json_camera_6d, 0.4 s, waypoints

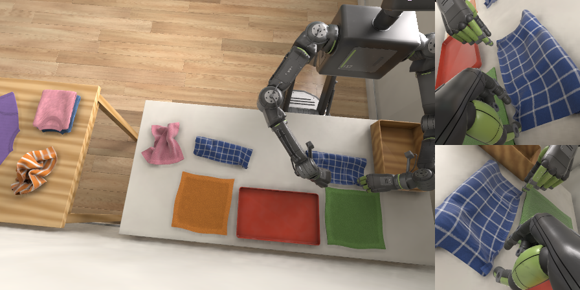R 439 143 1082, 1 29 96, 99 15 -5, 17, tips 15 24 124, 15 69 125, 7 44 74, -10 41 65, -22 39 60. L 661 166 1074, 1 30 95, 100 5 -2, 18, tips 15 -24 124, 15 -70 125, 6 -44 74, -10 -40 66, -21 -39 60. Base. Camera 1125, 0 -29 -96
{"right": {"position": [0.439, 0.143, 1.082], "rotation": [0.154, -0.947, 0.281, 0.988, 0.146, -0.050], "gripper": 0.017, "thumb": [0.015, 0.024, 0.124], "index": [0.015, 0.069, 0.125], "middle": [0.007, 0.044, 0.074], "ring": [-0.010, 0.041, 0.065], "little": [-0.022, 0.039, 0.060]}, "left": {"position": [0.661, 0.166, 1.074], "rotation": [0.057, -0.953, 0.297, 0.998, 0.053, -0.022], "gripper": 0.018, "thumb": [0.015, -0.024, 0.124], "index": [0.015, -0.070, 0.125], "middle": [0.006, -0.044, 0.074], "ring": [-0.010, -0.040, 0.066], "little": [-0.021, -0.039, 0.060]}, "base": [0.000, 0.000, 0.000]}

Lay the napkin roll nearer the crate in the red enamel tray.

{"right": {"position": [0.438, 0.128, 1.068], "rotation": [0.234, -0.932, 0.276, 0.972, 0.224, -0.067], "gripper": 0.017, "thumb": [0.015, 0.024, 0.125], "index": [0.015, 0.070, 0.125], "middle": [0.007, 0.043, 0.074], "ring": [-0.010, 0.041, 0.066], "little": [-0.021, 0.039, 0.059]}, "left": {"position": [0.664, 0.152, 1.061], "rotation": [-0.038, -0.954, 0.296, 0.999, -0.035, 0.014], "gripper": 0.018, "thumb": [0.015, -0.024, 0.124], "index": [0.015, -0.071, 0.125], "middle": [0.006, -0.044, 0.074], "ring": [-0.010, -0.041, 0.066], "little": [-0.021, -0.039, 0.059]}, "base": [0.000, 0.000, 0.000]}
